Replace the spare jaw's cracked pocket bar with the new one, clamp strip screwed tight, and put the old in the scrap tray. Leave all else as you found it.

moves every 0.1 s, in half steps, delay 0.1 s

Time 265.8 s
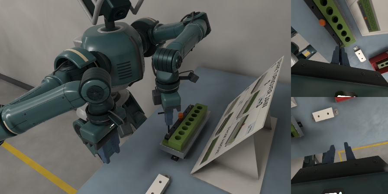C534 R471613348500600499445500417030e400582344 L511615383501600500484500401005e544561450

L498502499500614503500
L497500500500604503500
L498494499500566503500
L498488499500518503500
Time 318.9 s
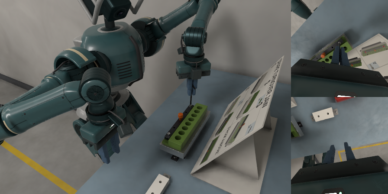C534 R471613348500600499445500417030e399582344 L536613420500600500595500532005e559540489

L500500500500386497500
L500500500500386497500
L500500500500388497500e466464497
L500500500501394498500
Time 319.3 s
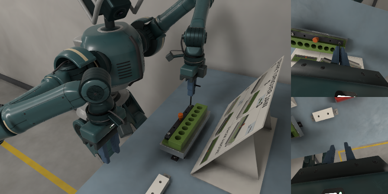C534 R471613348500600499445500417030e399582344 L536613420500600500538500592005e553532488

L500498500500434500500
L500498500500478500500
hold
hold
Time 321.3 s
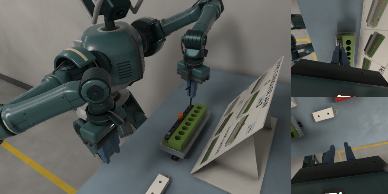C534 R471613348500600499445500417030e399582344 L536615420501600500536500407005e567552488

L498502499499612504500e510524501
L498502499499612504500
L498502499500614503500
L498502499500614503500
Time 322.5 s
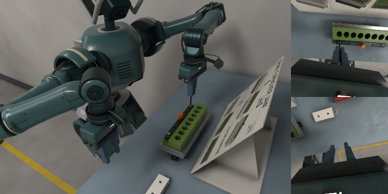C534 R471613348500600500445500417030e399582344 L537614420500600500449500414005e569558488

L499500502498388499500e490472505
L500500500498388499500
L500498500500386497500
L500500500501388498500e486472501
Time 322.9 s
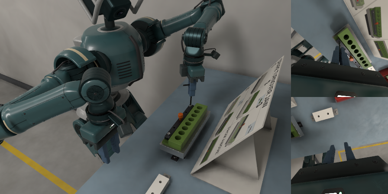C534 R471613348500600499445500417030e399581344 L536614420500600500531500405005e567553488

L500500500501388498500
L500500500500388497500
L500500500500386497500
L500500500500388497500e482466503
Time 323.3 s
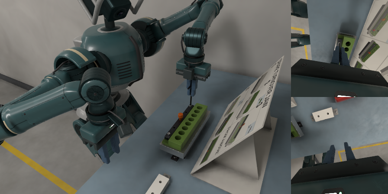C534 R471613348500600499445500417030e399582344 L536614420500600500595500470005e564547489

L500498500500388497500
L499498502500388497500
L500500500498388499500e476466501
L500500500500386497500
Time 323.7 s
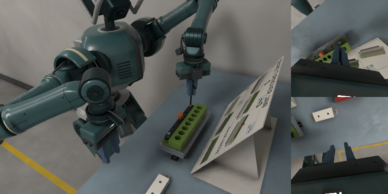C534 R471613348500600499445500417030e399582344 L536614420500600500586500551005e559539489

L500500500501386498500
L500500500501388498500
L502498501500388497500e466464497
L500498500500394497500
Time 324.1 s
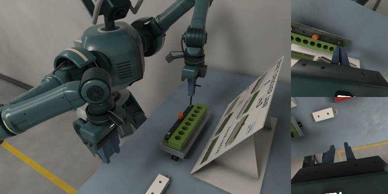C534 R471613348500600500445500417030e399582344 L536614420500600500529500596005e552532488

L500498500500434500500
L501500498500478500500
hold
hold
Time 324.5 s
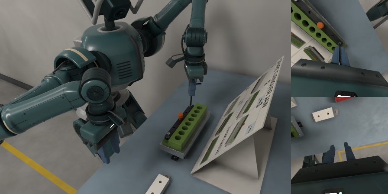C534 R471613348500600500445500417030e399582344 L536614420500600500499500600005e550529488

L499508502500500500500
L499514502500508500500
L500510500500548500500
L500504500500590503500
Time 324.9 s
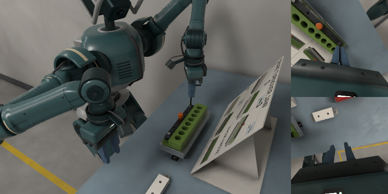C534 R471613348500600500445500417030e399582344 L536615420500600500523500597005e551531487

L500502500500608503500e532532506
L500502500500612503500
L500502500499614502500
L500502500499614504500
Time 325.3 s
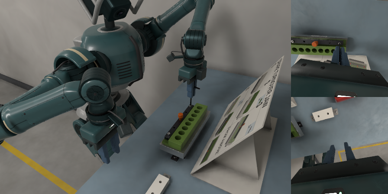C534 R471613348500600500445500417030e399582344 L536615420501600500582499557005e558538488

L500502500499614504500e524532502
L498502499500612503500
L498502499499614502500
L498502499499614504500
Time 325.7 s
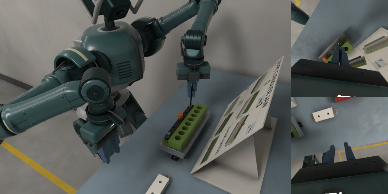C534 R471613348500600499445500417030e399581344 L536615420501600500597499475005e563545488

L498502499499612504500e517530501
L498502499500612503500
L498500499500614503500
L498500499499612504500e513528500
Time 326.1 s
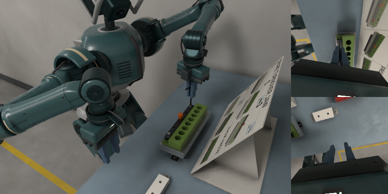C534 R471613348500600500445500417030e399582344 L536616420501600501545500411005e566552488

L498500499499612504500
L498500499499612504500
L498500499500614503500e510524498
L498500499500614503500
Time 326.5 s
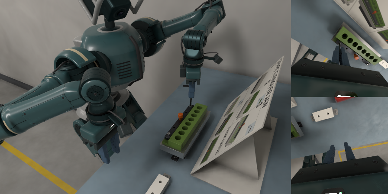C534 R471613348500600499445500417030e399582344 L537616420500600500463500407005e569558488

L498500499500612503500
L498500499500604503500e506518500
L498494499500566503500
L498486499499516502500
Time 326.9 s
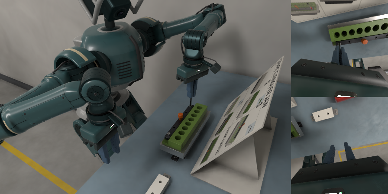C534 R471613348500600500445499417030e399582344 L536615420500600500412500453005e570561487

L498488499500456500500
L500496503501410498500
L502500501500392497500e493476505
L500500500500388497500
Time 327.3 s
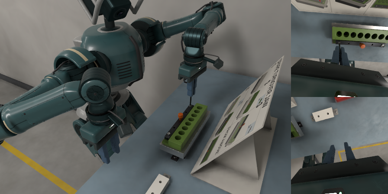C534 R471613348500600500445500417030e399582344 L536614420500600500449500414005e569558488

L500500500500388497500
L500500500498388499500e489474504
L500500500498386499500
L500500500501388498500e486470504
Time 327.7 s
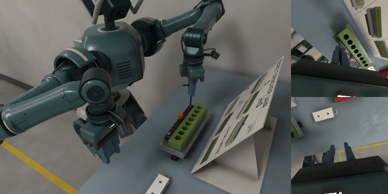C534 R471613348500600500445500417030e399582344 L536614420500600500530500405005e567552489

L500500500501388498500
L500498500500386497500
L500500500500386497500
L500500500500388497500e480466502
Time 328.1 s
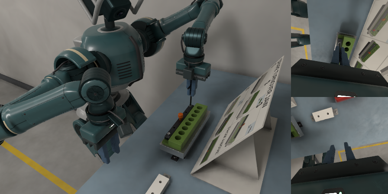C534 R471613348500600499445500417030e399582344 L536614420500600500592500460005e563546489

L500500500500388497500
L499498502500388497500
L500500503500388500500e476466501
L500500500500386500500
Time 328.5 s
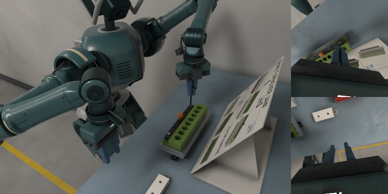C534 R471613348500600499445500417030e400582344 L536614420499600500586500552005e558539489

L500500500500388497500
L500500500500388497500
L500498500501388498500
L500498500501396498500e462466492
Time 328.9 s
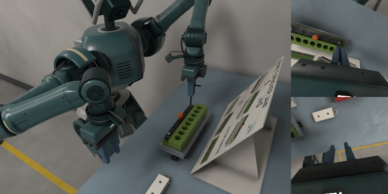C534 R471613348500600499445500417030e399582344 L536614420500600500519500598005e552532488

L500500500501436498500
L500500500500476500500
hold
hold
